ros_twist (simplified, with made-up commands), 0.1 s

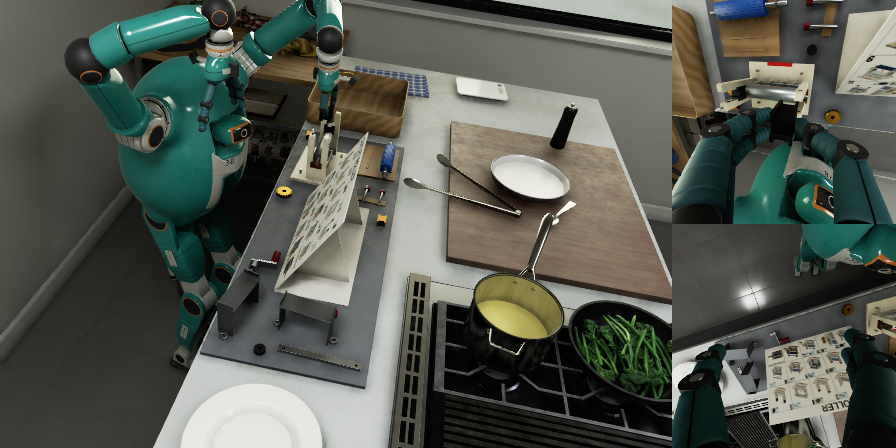R 277 -265 405, 0 0 -100, 0 100 0, 126, tips 0 -75 146, 12 74 147, -12 74 147. L 380 127 282, -6 25 -97, 20 -95 -25, 20, tips 0 19 145, 12 -19 146, -12 -19 146. Base. Camera 979 -1299 1078, -27 74 -62, 90 42 10

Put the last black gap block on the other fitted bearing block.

right_twist: {linear: {x: 0.000, y: 0.000, z: 0.000}, angular: {x: 0.00, y: 0.00, z: 0.00}}
right_gripper: {position: 0.126}
right_thumb: {thumb_x: 0.000, thumb_y: 0.000, thumb_z: 0.000}
right_index: {index_x: 0.000, index_y: 0.000, index_z: 0.000}
right_middle: {middle_x: 0.000, middle_y: 0.000, middle_z: 0.000}
left_twist: {linear: {x: -0.036, y: -0.016, z: -0.078}, angular: {x: 0.00, y: 0.00, z: 0.00}}
left_gripper: {position: 0.006}
left_thumb: {thumb_x: 0.000, thumb_y: 0.000, thumb_z: 0.000}
left_index: {index_x: 0.000, index_y: 0.000, index_z: 0.000}
left_middle: {middle_x: 0.000, middle_y: 0.000, middle_z: 0.000}
cmd_vel: {linear: {x: 0.000, y: 0.000}, angular: {z: 0.00}}
